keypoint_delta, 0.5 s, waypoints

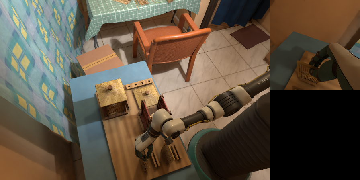R 58 907 181, 13 90 -41, -95 0 -31, 1, tips 15 36 124, 24 53 125, 7 53 125, -10 41 58, -22 40 53. Base. Camera 1100, 1 85 53, 100 -1 0

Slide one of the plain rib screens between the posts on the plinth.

R522423529476500490483500500t501508498i499496498m500497499r500500500l500500500 B500500500
